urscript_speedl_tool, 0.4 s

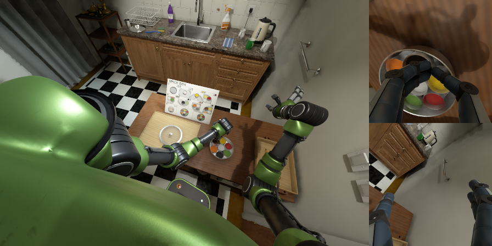R 503 478 434, 49 29 82, 51 -86 -1, 126, tips 0 -75 146, 12 74 147, -12 74 147. L 255 868 385, -13 98 -14, 65 19 74, 0, tips 0 10 145, 12 -8 146, -12 -7 145. Base. Camera 1729, 0 86 52, 100 0 0

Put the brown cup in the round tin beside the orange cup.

speedl(in_tool([0.000, 0.000, 0.000, 0.00, 0.00, 0.00]), a=5) # right
rq_move(0) # right
set_thumb([0.000, 0.000, 0.000]) # right
set_index([0.000, 0.000, 0.000]) # right
set_middle([0.000, 0.000, 0.000]) # right
speedl(in_tool([-0.002, 0.005, 0.026, -0.20, -0.01, 0.00]), a=5) # left
rq_move(255) # left
set_thumb([0.000, 0.000, 0.000]) # left
set_index([0.000, 0.000, 0.000]) # left
set_middle([0.000, 0.000, 0.000]) # left
set_base([0.000, 0.000, 0.000])
